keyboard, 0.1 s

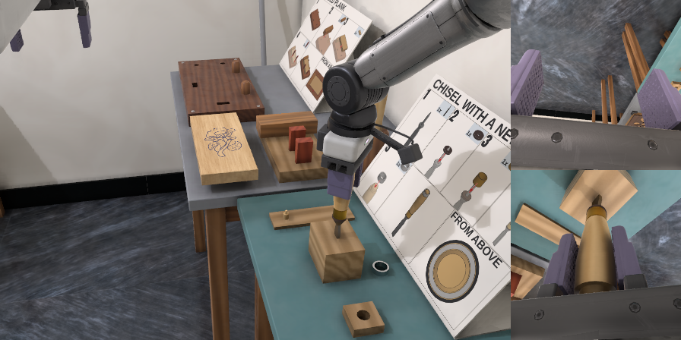R 148 447 677, 0 100 1, -48 0 -88, 31. L -321 236 771, 0 100 0, 98 0 19, 94. Camera 623, 0 53 85, 100 0 0

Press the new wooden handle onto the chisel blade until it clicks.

R> f1 x31
